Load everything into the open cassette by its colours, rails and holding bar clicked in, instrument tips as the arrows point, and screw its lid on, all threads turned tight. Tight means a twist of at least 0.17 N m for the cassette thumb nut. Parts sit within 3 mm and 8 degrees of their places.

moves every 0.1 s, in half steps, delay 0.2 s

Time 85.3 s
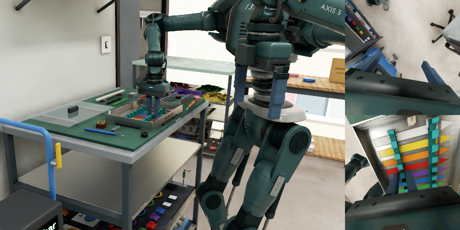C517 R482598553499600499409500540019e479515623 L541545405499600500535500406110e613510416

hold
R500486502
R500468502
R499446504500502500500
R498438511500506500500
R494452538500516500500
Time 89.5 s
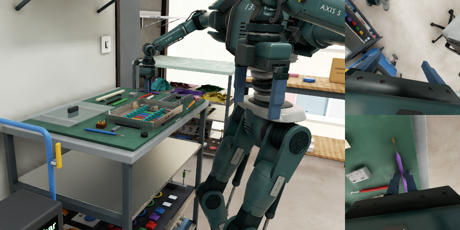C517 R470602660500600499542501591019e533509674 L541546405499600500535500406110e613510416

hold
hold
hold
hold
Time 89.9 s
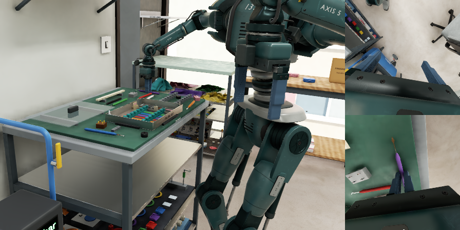C517 R470602660500600499543501590009e533509674 L541546405499600500535500406110e613510416

hold
R500482500
R500462500
R502440498e530506506
R501430487
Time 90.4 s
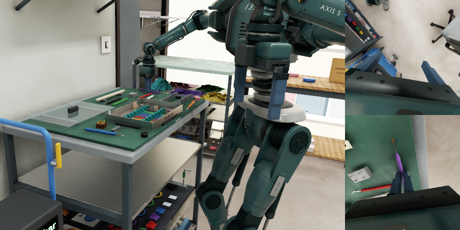C517 R470596660500600499543501590008e535508674 L541546405499600500535500406110e613510416

R503446458
R507474429
R508492400
R508498379500500500500
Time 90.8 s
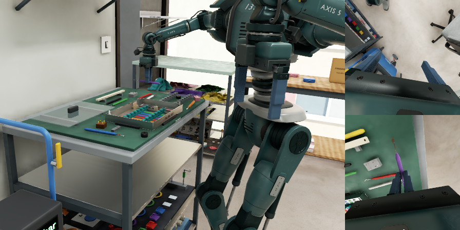C517 R471587652500600499543501590008e538509675 L541546405499600500535500406110e613510416

R510500371
R509500369500498500500
R510500371
R510500371
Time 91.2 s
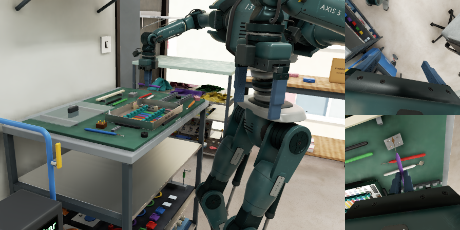C517 R473586622500600501542499591008e526508671 L541546405499600500535500406110e613510416

R510500371498500500500e407496449
R510500371e403492436 Le502502500
R510498371498498500500
R512500370
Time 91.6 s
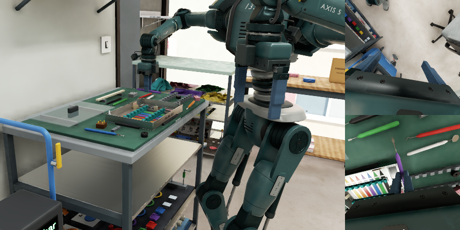C517 R474586597500600500542500591008e506508660 L541545405500600500535500406110e613510416

R512500370
R510502379e425502396
R509514402
R506528427
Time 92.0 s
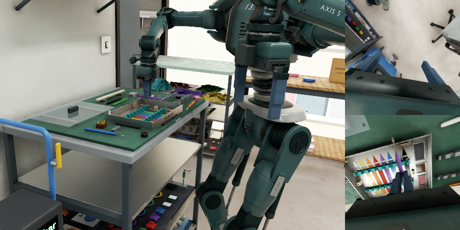C517 R476586570500600501541499591008e487508640 L541546405499600500535500406110e613510416

R504536462
R501534487
R500522498
R500510500500498500500
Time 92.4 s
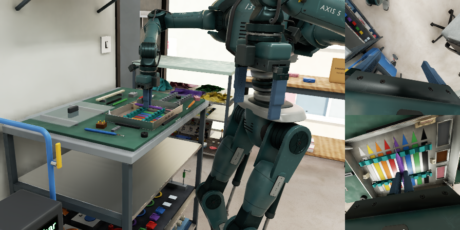C517 R477593560500600500541500591008e482512629 L541546405499600500535500406110e613510416

hold
hold
hold
R498508500
R498516500
